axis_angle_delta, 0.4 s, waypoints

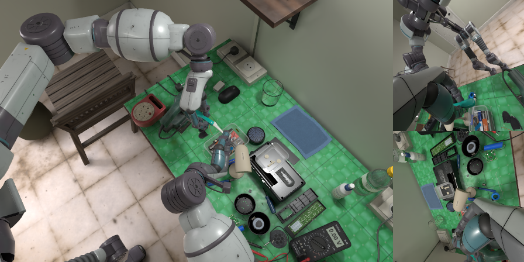R 668 57 241, 81 58 -6, 8 -21 -97, 0, tips 23 46 152, 25 70 155, 9 56 79. L 663 167 221, 14 -31 -94, 88 47 -2, 8, tips 18 -44 152, 30 -69 153, 6 -76 155. Camera 446 -188 1019, 19 37 -91, 81 -58 -7

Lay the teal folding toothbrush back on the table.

right position: 1.0 0.0 0.1; rotation: -0.17 0.29 0.94 8.0; thumb: 0.3 1.1 -0.4; index: 0.1 -1.1 -0.4; middle: 0.0 0.0 0.0
left position: -0.3 0.0 0.0; rotation: 0.15 -0.30 -0.94 5.4; gripper: 0.0; thumb: 1.1 -2.6 -0.9; index: -0.1 1.2 -0.5; middle: 0.0 1.6 -0.7
